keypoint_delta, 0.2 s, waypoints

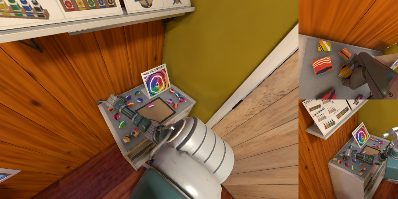R -238 668 502, 0 100 2, 0 -2 100, 24, tips 15 19 124, 15 72 126, 6 44 71, -10 40 64, -21 39 57. Base. Head -53 49. Camera 1557, 0 76 65, 100 0 0

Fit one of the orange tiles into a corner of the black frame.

R520470500500500514500500486t500509498i501492499m500500495r500500495l501501497 B499500500 E500499
